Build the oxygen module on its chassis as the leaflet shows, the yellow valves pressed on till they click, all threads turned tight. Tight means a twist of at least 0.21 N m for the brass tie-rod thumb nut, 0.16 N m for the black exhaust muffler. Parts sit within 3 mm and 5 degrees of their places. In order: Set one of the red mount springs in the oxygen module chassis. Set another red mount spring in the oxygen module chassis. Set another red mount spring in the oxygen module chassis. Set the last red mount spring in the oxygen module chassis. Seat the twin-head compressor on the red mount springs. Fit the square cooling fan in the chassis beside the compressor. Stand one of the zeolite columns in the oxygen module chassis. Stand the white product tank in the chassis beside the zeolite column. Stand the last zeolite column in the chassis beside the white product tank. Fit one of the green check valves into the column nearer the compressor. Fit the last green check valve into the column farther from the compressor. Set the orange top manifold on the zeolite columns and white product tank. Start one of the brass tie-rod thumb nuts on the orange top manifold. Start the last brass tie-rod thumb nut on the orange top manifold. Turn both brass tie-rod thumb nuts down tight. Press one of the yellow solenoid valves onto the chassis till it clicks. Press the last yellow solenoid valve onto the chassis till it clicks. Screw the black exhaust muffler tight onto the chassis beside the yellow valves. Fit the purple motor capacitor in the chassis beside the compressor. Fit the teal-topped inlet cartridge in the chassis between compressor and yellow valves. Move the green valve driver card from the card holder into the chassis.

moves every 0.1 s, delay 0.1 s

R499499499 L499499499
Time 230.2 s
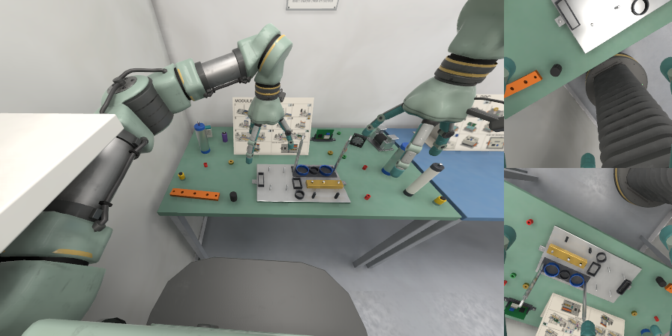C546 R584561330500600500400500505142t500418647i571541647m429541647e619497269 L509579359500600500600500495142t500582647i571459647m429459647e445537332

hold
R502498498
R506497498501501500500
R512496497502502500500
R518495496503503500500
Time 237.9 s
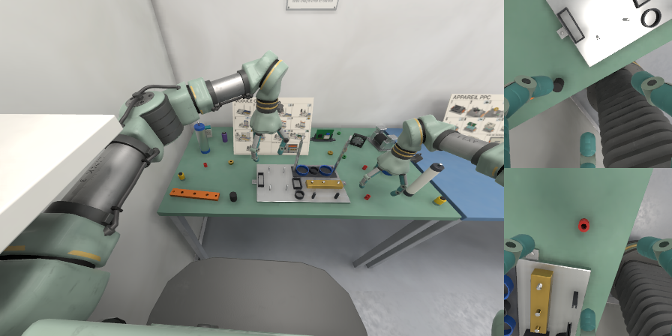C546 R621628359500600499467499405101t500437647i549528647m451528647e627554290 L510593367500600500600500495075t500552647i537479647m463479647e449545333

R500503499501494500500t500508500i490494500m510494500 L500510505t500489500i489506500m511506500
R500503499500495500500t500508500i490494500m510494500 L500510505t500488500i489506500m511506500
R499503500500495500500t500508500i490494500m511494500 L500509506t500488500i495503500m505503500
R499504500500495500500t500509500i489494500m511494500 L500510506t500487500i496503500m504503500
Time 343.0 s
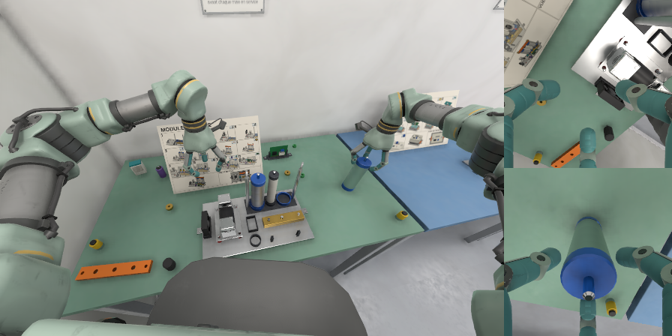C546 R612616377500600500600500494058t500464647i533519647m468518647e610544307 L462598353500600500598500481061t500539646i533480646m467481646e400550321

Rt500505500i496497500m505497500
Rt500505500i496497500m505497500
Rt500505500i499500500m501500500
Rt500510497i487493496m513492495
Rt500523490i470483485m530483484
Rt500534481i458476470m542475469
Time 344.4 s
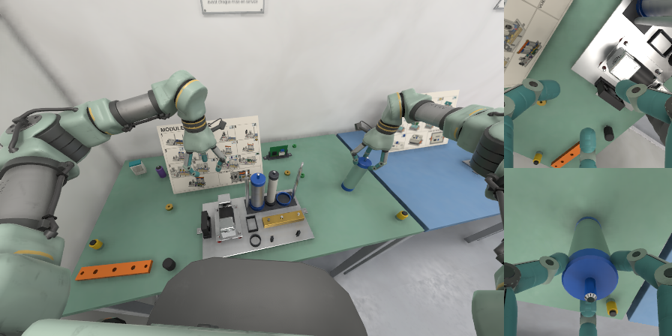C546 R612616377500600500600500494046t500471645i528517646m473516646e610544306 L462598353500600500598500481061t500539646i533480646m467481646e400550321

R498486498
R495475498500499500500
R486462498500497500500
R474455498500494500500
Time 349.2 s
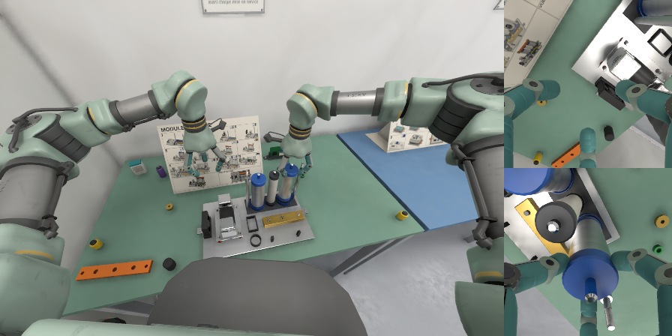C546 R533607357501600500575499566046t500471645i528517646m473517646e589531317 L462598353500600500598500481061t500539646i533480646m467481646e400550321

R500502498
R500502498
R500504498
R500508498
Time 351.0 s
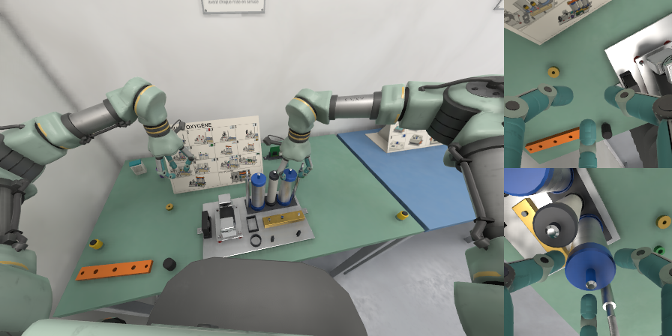C546 R533605356501600501575499566058t500465646i533519646m468519647e590530316 L431602353500600500595500531023t500522644i516491643m484491643e380553305

R513451484m499500500 L437506497500471500500t500505502i508496503m492496503
R522461471499500500500 L438507498500470500500t500508504e477508470
R532479461t500499500 L439507498500470501500t500504502i507496503m493496503e481507473
R536498456 L440507498500471501500e484507475
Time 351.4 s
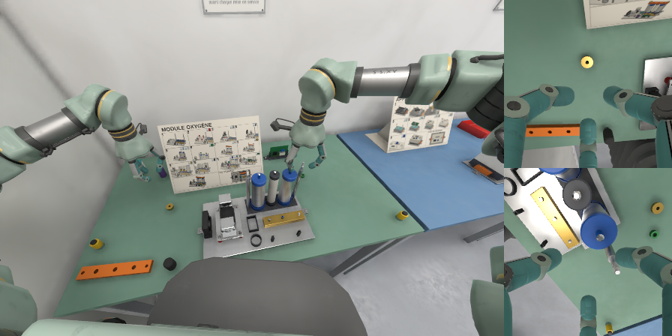C546 R540590348501600501575499566060t500462646i533519646m467519647e599520309 L407605352501600500576499565036t500527646i523487646m477487646e370556293

R533515460 L442505498500473501500
R526525469 L449505498500476501500
R515520482499500500500 L467503499500484501500
R506509492 L485502499
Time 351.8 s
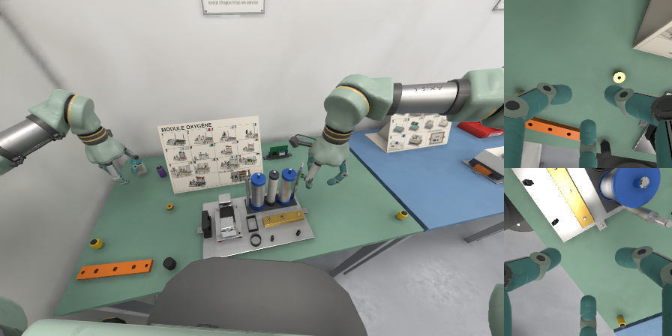C546 R550597337500600501575499566060t500462646i533519646m467519647e610525303 L388608352501600500552500585038t500527647i523487647m477487647e365557286

R501501498
hold
hold
hold
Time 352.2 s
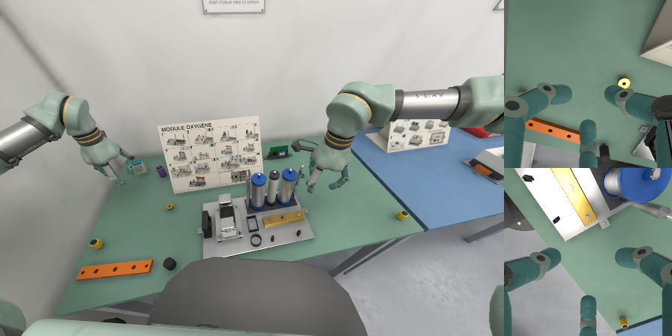C546 R550598336501600500575500566060t500462646i533519646m467519647e611525302 L387608352500600499551500586038t500527647i523487647m477487647e366557285

hold
L502497499
R501499499 L502497499
hold
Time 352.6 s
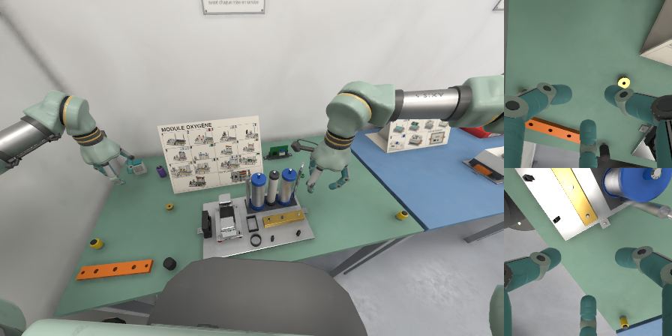C546 R550598336501600500575500566060t500462646i533519646m467519647e611525302 L387608352500600500551500586038t500527647i523487647m477487647e366557285

hold
B500499499
B501494490
B501484473
R505500499 B502474455
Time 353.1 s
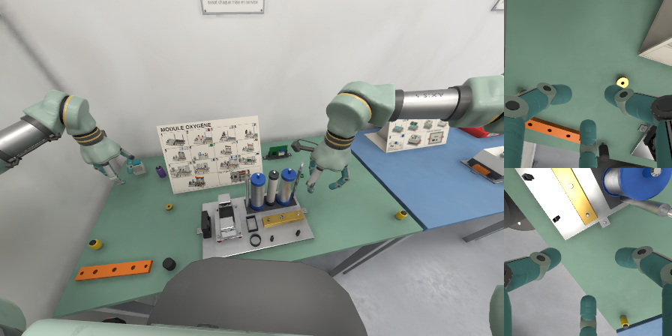C546 R551597336501600500575499566060t500462646i533519646m467519647e615525301 L388608352501600500551500586038t500527647i523487647m477487647e370557288

B502467443
B502463439
B502464442
B502471452
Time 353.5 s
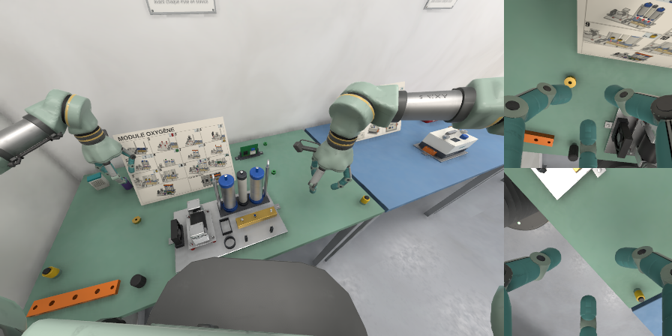C546 R551598336500600500575500566060t500462646i533519646m467519647e615525299 L388607352500600499552501586038t500527647i523487647m477487647e368556288

B501481467
B500492484
B503495487
B509488475
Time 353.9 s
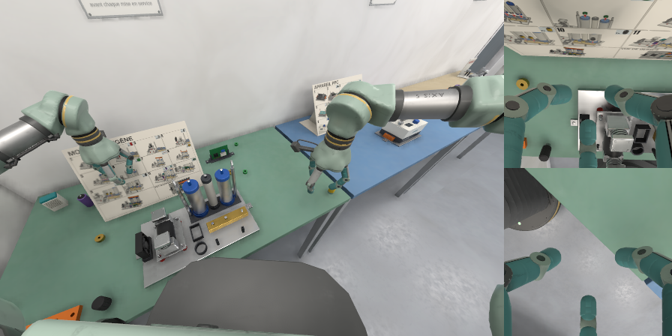C546 R549598336500600500575500566060t500462646i533519646m467519647e609525303 L385607352500600500551501586038t500527647i523487647m477487647e364557286

B514478456
B518471444
B519468440
B518470444
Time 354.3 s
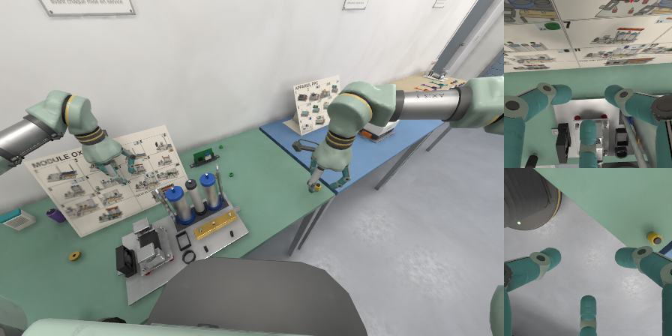C546 R553598337501600500575499566060t500462646i533519646m467519647e618525300 L389608353501600500552500586038t500527647i523487647m477487647e372556291

B514477455
B508487473
B503495488
B507496485
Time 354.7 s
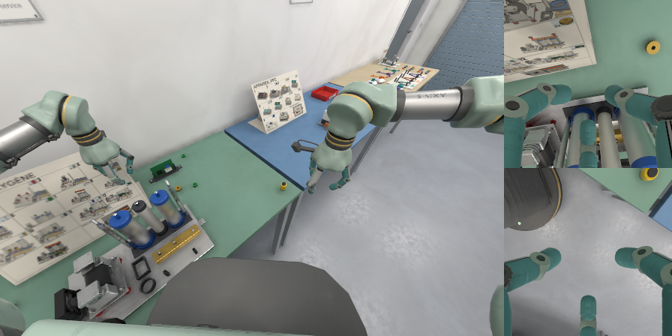C546 R549598335500600500575500566060t500462646i533519646m467519647e607524301 L385607351499600499551501586038t500527647i523487647m477487647e362556283

B516492469
B524486451
B530481441
B532479439
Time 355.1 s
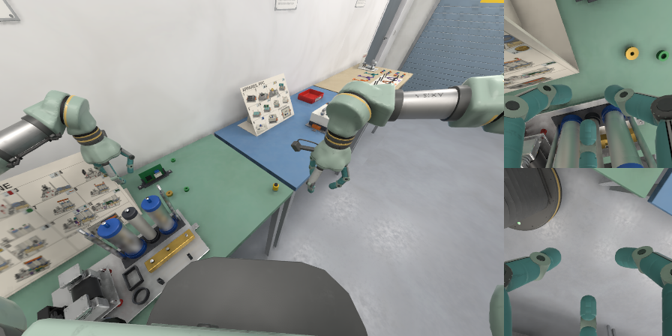C545 R552597337501600500575499566060t500462646i533519646m467519647e618525304 L389608354501600500551499586038t500527647i523487647m477487647e372557294

B529481444
B522486456
B513492473
B505498488
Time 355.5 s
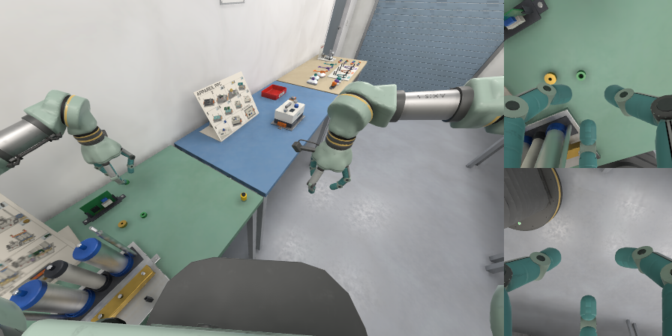C546 R549599334500600499575501566060t500462646i533519646m467519647e609524299 L386608351499600499552501586038t500527647i523487647m477487647e363556283

B507500485
B517499470
L504501507500500500500 B528498452
B535497442
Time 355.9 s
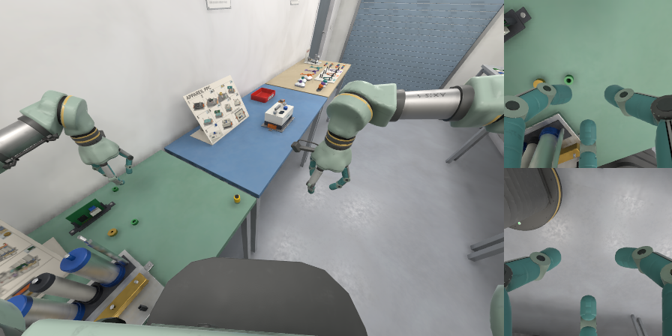C545 R551596338501600501575498566060t500462646i533519646m467519647e614525306 L388607354501600501551499586038t500527647i523487647m477487647e369557295

B537496439
B534496444
B527497455
B516498472
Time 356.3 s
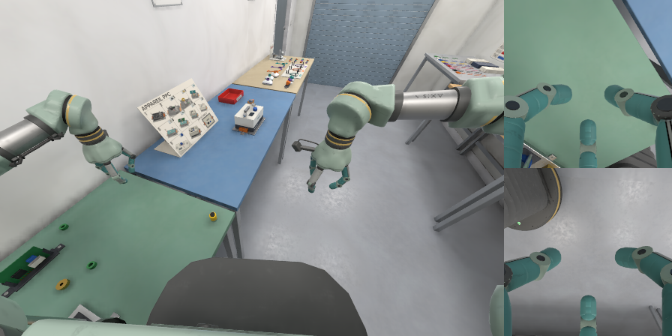C546 R550599335500600499575500566060t500462646i533519646m467519647e612525298 L388609352500600499551501586038t500527647i523487647m477487647e366556285

L497496489 B505499489
hold
hold
hold
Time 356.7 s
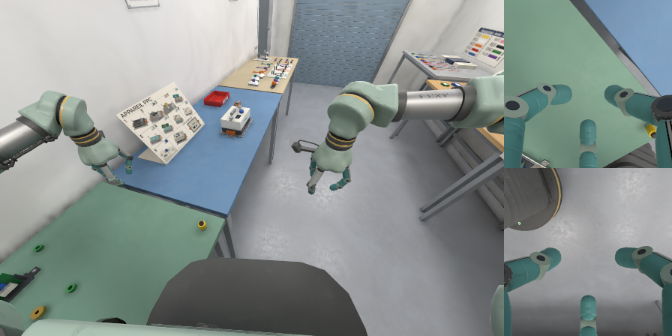C546 R550597335500600501575499566060t500462646i533519646m467519647e611525302 L387607351500600500551499586038t500527647i523487647m477487647e365557285

hold
hold
hold
hold
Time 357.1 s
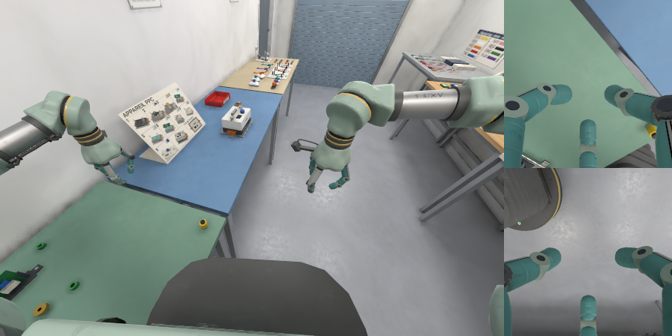C546 R550598336500600500575500566060t500462646i533519646m467519647e611525302 L387608352500600500551500586038t500527647i523487647m477487647e366557285

hold
hold
hold
L490504494500492500500
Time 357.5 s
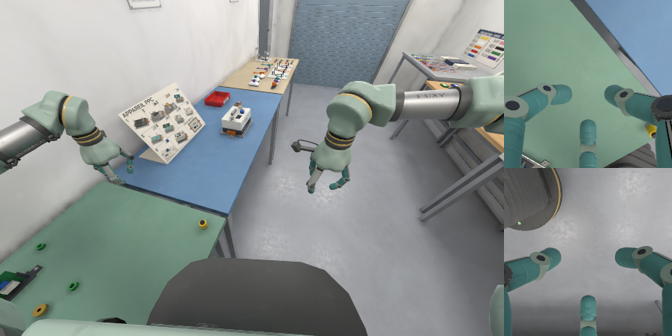C546 R550598336501600500575499566060t500462646i533519646m467519647e611525303 L387608352500600500551500586038t500527647i523487647m477487647e365557285

L479510487500482500500
L465516479500472500500
L457520474500466500500
L451522471500463500500
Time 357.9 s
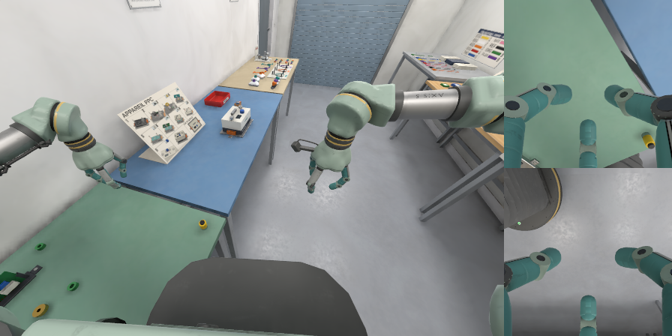C546 R550598336500600500575500566060t500462646i533519646m467519647e611525302 L378612347500600500528500596038t500527647i523487647m477487647e361558276

L450523471500462500500
L451523471500461501500
L451523472500461501500
L451523472500461501500
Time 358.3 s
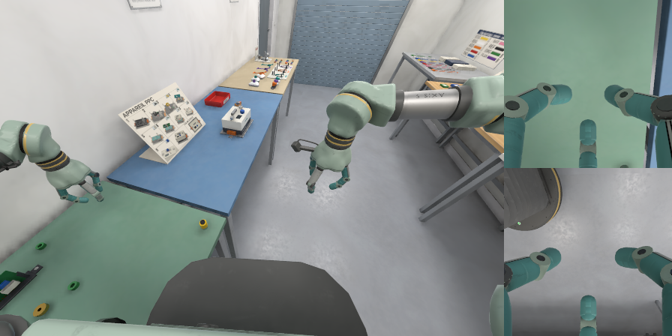C546 R550598336501600500575499566060t500462646i533519646m467519647e611525303 L359622337500600500479500598038t500527647i523487647m477487647e358558265

L450523471500461500500
L450523471500461500500
L450523471500461501500
L451523471500461501500
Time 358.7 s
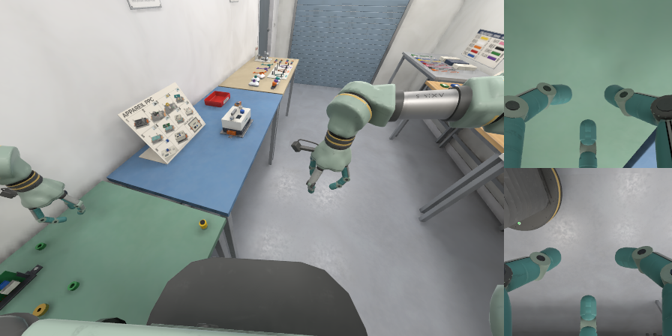C546 R550598336500600500575500566060t500462646i533519646m467519647e611525303 L340631327501600500434501575038t500527647i523487647m477487647e356557259

L451523471500461501500
L452523472500462500500
L454522474500464501500
L461518477500469501500
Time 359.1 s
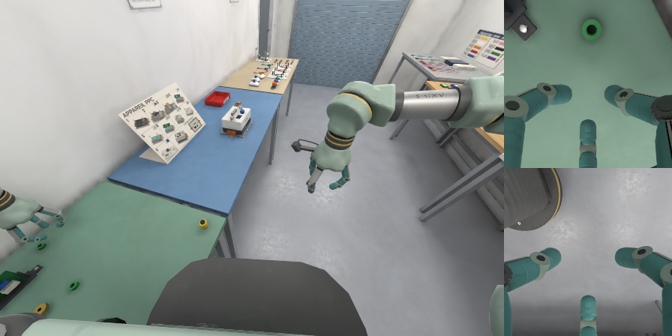C546 R551598336500600500575500566060t500462646i533519646m467519647e611525303 L321641317501600500406501533038t500527647i523487647m477487647e357560260

L470513481500476501500
L483507489501486501500
L494502495500494501500
hold
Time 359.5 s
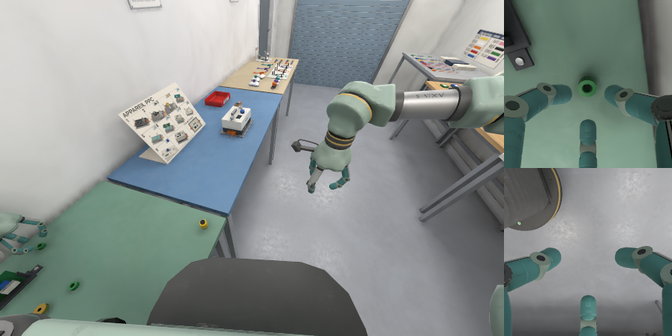C546 R551598336501600500575500566060t500462646i533519646m467519647e611525302 L311646311500600500400500506038t500527647i523487647m477487647e358564263

L502497499500500500500
hold
hold
L502504497
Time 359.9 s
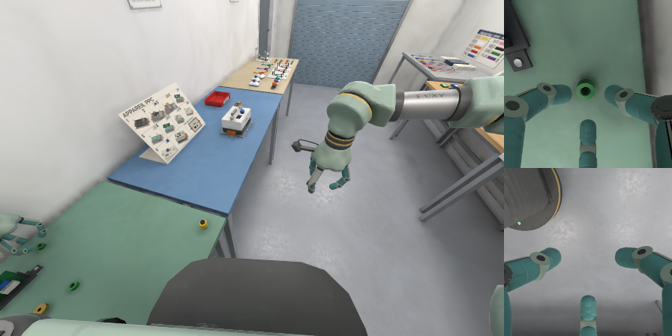C546 R551598336501600500575500566060t500462646i533519646m467519647e611525303 L310646311500600500400500505038t500527647i523487647m477487647e358564263

L504511497
L504516497
L503517498t500495500i496502500m504502500
L502514498i495502500
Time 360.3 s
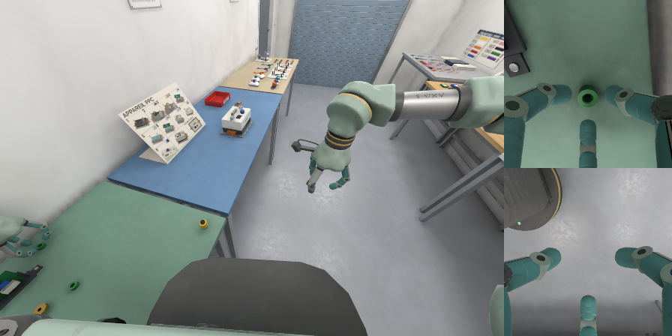C546 R551598336501600500575500566060t500462646i533519646m467519647e611525303 L311651310500600500400500505036t500526647i523487647m477487647e359567264

L501510498t500495500i495502500m505503500
Lt500495500i495503500m505503500
L502500499t500495500i496503500m505503500
Lt500495500i495503500m505503500
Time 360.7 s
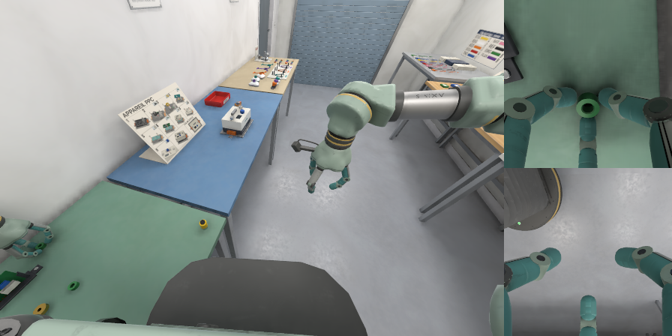C546 R551598336500600500575500566060t500462646i533519646m467519647e611525303 L311654310500600500400500505022t500519647i517490647m483490647e359569265

Lt500495500i495503500m505503500
Lt500499499i498501499m501501499
Lt500495497i493504496m507504496
Lt500490494i487508492m513508492
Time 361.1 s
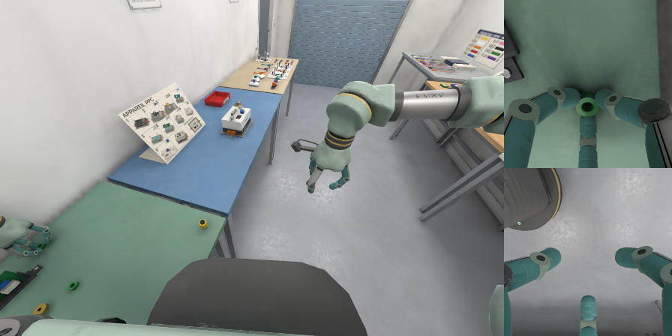C546 R550598336501600500575500566060t500462646i533519646m467519647e611525303 L311654310500600500400500505018t500517647i515491647m485492647e359569266

Lt500487493i483509490m517509490
Lt500488494i484509491m516509491
L502497499
L503487499500501500500m515508492
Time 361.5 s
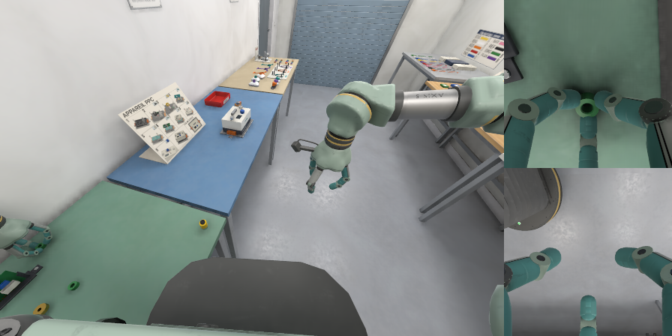C546 R550598336501600500575500566060t500462646i533519646m467519647e611525303 L311654310500600500400500505016t500516646i515492646m486493646e359569265

L507475500500502500500
L521467503501505500500
L537466507501508500500
L550470510500510500500
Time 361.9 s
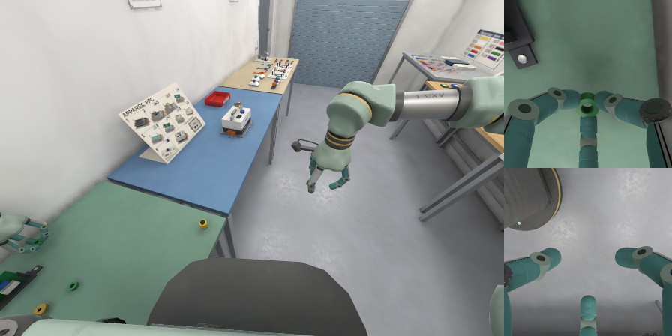C546 R551598336501600500575500566060t500462646i533519646m467519647e611525302 L318645312500600500401500511016t500516646i514492646m486493646e357560258

L557474513500511500500
R501499499 L560478514500511500500
L560479514500511500500
L559480514500511499500
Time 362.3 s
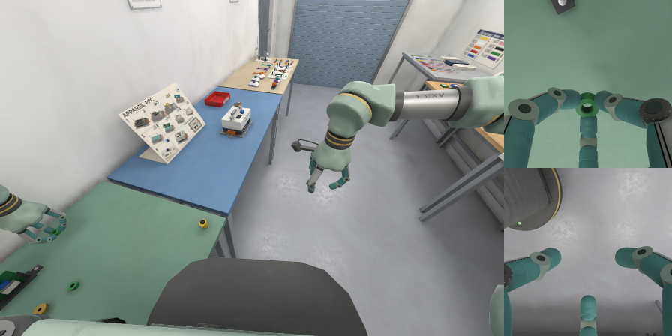C546 R551598336501600500575500566060t500462646i533519646m467519647e611525303 L339636317499600500403499525016t500516646i514492646m486493646e355553252

L559480513500511499500
L560480513500511499500t500489495i484510491m516507492
L560480513500511499500
L560479514500511499500
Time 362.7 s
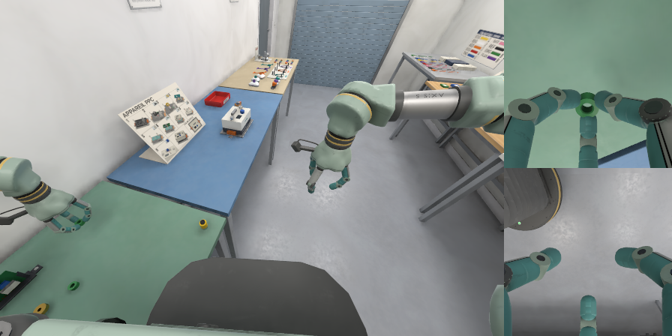C546 R550598336501600500575500566060t500462646i533519646m467519647e611525303 L361629323500600500408500538016t500516646i515492646m486492646e355554254

L559479514500511500500
L559480514500511500500
L559480514500511500500e507513532
L560480514500511499500
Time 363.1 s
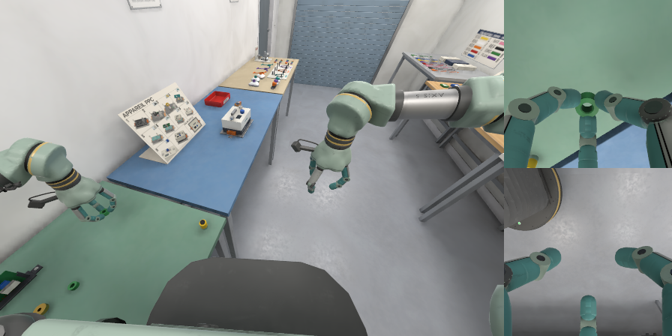C546 R550598336501600500575500566060t500462646i533519646m467519647e611525303 L383622328500600500414500551016t500516646i515492646m487492646e357559263

L559479514500511500500
L559480513500511500500
L559480513500511500500
L560480513500511499500
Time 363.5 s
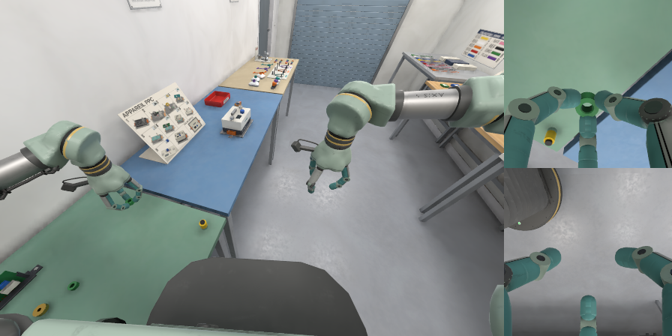C546 R550598336501600500575500566060t500462646i533519646m467519647e611525302 L405615334499600500422499563016t500516646i515492646m487492646e362562278

L560480513500511499500
L559479513500511500500
L559479513500511500500
L559479513500511500500
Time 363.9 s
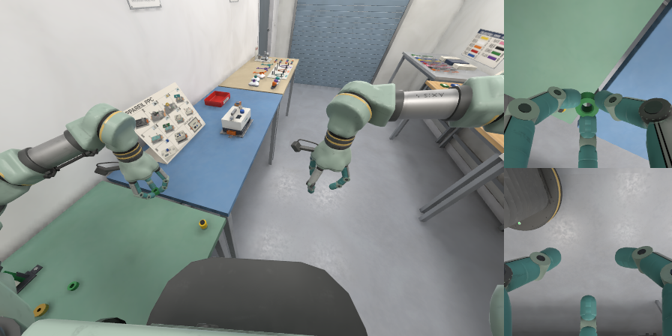C546 R550598336501600500575500566060t500462646i533519646m467519647e611525302 L427607339500600500432500574016t500516646i515492646m487492646e373563296

L559480514500511500500
L559480514500511500500
L559480514500511499500
L559480513500511499500
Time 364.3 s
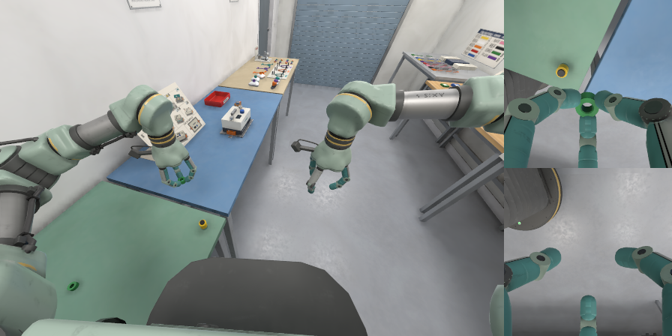C546 R550598336501600500575500566060t500462646i533519646m467519647e611525302 L449600345500600500444500583016t500516646i515492646m487492646e389559313

L559480513500511500500
L559480513500511500500i483508490m515507492
L559479513501511500500
L558480513501511499500
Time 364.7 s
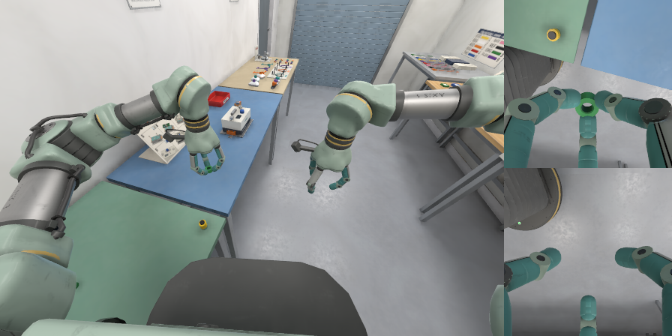C546 R550598336501600500575500566060t500462646i533519646m467519647e610525302 L471593350500600500456500590016t500516646i515492646m487492646e408553325

L557480513501511499500
L554481512500510499500
L548483510500509500500e550486511
L530489506
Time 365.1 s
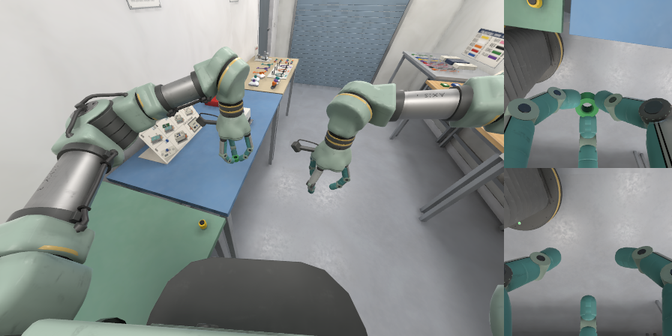C546 R550598336500600500575500566060t500462646i533519646m467519647e610525302 L491586355500600500469500595016t500516646i515492646m487492646e428546331

L513495502
hold
hold
hold
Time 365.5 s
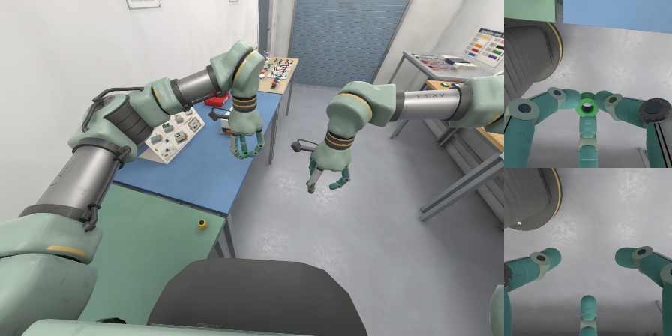C546 R550598336500600500575500566060t500462646i533519646m467519647e610525302 L495585356500600500470500595016t500516646i515492646m487492646e431545332

hold
hold
L498499499
hold
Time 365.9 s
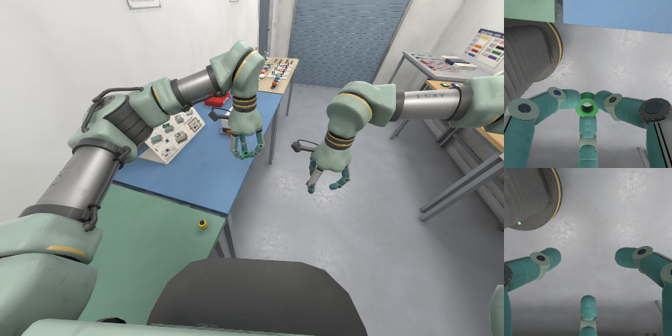C546 R550598336500600500575500566060t500462646i533519646m467519647e610525302 L495585356500600500470500595016t500516646i515492646m487492646e431545332

hold
L498499499
hold
hold
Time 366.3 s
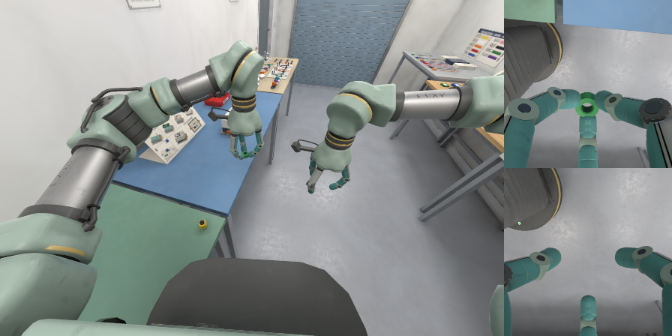C546 R550598336500600500575500566060t500462646i533519646m467519647e610525302 L494586356500600500470500595016t500516646i515492646m487492646e431545332

hold
B500499504
B498497517
B496495534
B494493550
